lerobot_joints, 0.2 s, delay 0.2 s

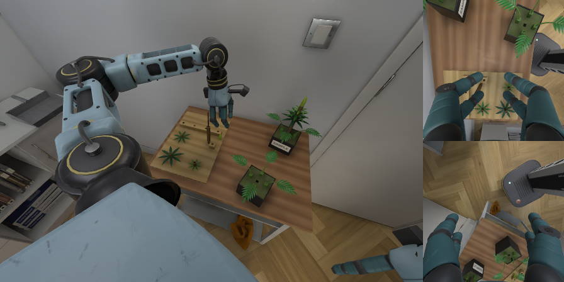R joints 96 52 -87 132 98 -93 -69, 339 -137 249, 0 0 -100, -87 50 0, 112, tips 19 -66 131, 19 66 131, -19 66 131, -19 -66 131. L joints 86 86 -80 114 -83 86 -120, 421 356 242, 10 -15 -98, -85 -52 -1, 34, tips 19 25 131, 19 -25 131, -19 -25 131, -19 25 131. Torso joints 689. Base. Head 49 50. Camera 104 59 635, 43 49 -76, 75 -66 0
{"right_j1.pos": 96.1, "right_j2.pos": 51.8, "right_j3.pos": -87.0, "right_j4.pos": 132.5, "right_j5.pos": 97.8, "right_j6.pos": -92.8, "right_j7.pos": -69.1, "right_grip.pos": 100, "right_thumb_x.pos": 18.6, "right_thumb_y.pos": -65.9, "right_thumb_z.pos": 131.2, "right_index_x.pos": 18.6, "right_index_y.pos": 65.7, "right_index_z.pos": 131.2, "right_middle_x.pos": -18.6, "right_middle_y.pos": 65.7, "right_middle_z.pos": 131.2, "right_ring_x.pos": -18.6, "right_ring_y.pos": -65.7, "right_ring_z.pos": 131.2, "left_j1.pos": 86.1, "left_j2.pos": 86.0, "left_j3.pos": -80.1, "left_j4.pos": 114.3, "left_j5.pos": -82.8, "left_j6.pos": 86.2, "left_j7.pos": -120.3, "left_grip.pos": 30, "left_thumb_x.pos": 18.6, "left_thumb_y.pos": 25.0, "left_thumb_z.pos": 131.1, "left_index_x.pos": 18.6, "left_index_y.pos": -24.9, "left_index_z.pos": 130.6, "left_middle_x.pos": -18.6, "left_middle_y.pos": -25.0, "left_middle_z.pos": 130.7, "left_ring_x.pos": -18.6, "left_ring_y.pos": 24.9, "left_ring_z.pos": 131.0, "t1.pos": 689.3, "forward.pos": 0.0, "left.pos": 0.0, "turn_left.pos": 0.0, "pan.pos": 48.7, "tilt.pos": 49.7}

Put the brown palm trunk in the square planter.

{"right_j1.pos": 96.1, "right_j2.pos": 51.8, "right_j3.pos": -87.0, "right_j4.pos": 132.4, "right_j5.pos": 97.8, "right_j6.pos": -92.9, "right_j7.pos": -69.1, "right_grip.pos": 100, "right_thumb_x.pos": 18.6, "right_thumb_y.pos": -65.8, "right_thumb_z.pos": 131.2, "right_index_x.pos": 18.6, "right_index_y.pos": 65.7, "right_index_z.pos": 131.2, "right_middle_x.pos": -18.6, "right_middle_y.pos": 65.7, "right_middle_z.pos": 131.2, "right_ring_x.pos": -18.6, "right_ring_y.pos": -65.7, "right_ring_z.pos": 131.2, "left_j1.pos": 83.4, "left_j2.pos": 93.9, "left_j3.pos": -79.6, "left_j4.pos": 101.0, "left_j5.pos": -78.0, "left_j6.pos": 81.4, "left_j7.pos": -130.7, "left_grip.pos": 30, "left_thumb_x.pos": 18.6, "left_thumb_y.pos": 24.2, "left_thumb_z.pos": 131.5, "left_index_x.pos": 18.6, "left_index_y.pos": -25.0, "left_index_z.pos": 130.5, "left_middle_x.pos": -18.6, "left_middle_y.pos": -25.2, "left_middle_z.pos": 130.7, "left_ring_x.pos": -18.6, "left_ring_y.pos": 24.7, "left_ring_z.pos": 131.0, "t1.pos": 689.2, "forward.pos": 0.0, "left.pos": 0.2, "turn_left.pos": 0.0, "pan.pos": 48.7, "tilt.pos": 49.7}
